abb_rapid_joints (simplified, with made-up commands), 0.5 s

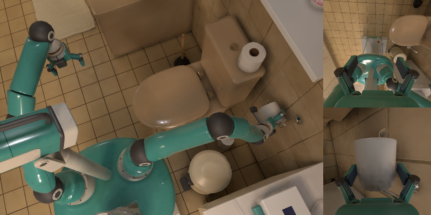R joints 103 33 94 -66 -33 -33, 29 -829 736, 31 -73 -61, 1 -64 77, 96. L joints -44 40 46 -15 108 41, 436 -48 1084, 0 0 -100, 0 -100 0, 96. Torso joints 402. Camera -170 -244 2010, 33 -8 -94, -36 -93 -5
T_ROB_R: MoveAbsJ [103.0,32.9,94.0,-66.1,-33.3,-33.4], v10, fine, tool0;
T_ROB_R: g_MoveTo 96.0;
T_ROB_L: MoveAbsJ [-44.2,39.9,46.2,-14.9,107.5,41.4], v10, fine, tool0;
T_ROB_L: g_MoveTo 96.0;
Set_torso [402.5];

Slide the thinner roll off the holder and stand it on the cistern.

T_ROB_R: MoveAbsJ [101.6,36.3,89.4,-66.2,-31.8,-32.3], v50, fine, tool0;
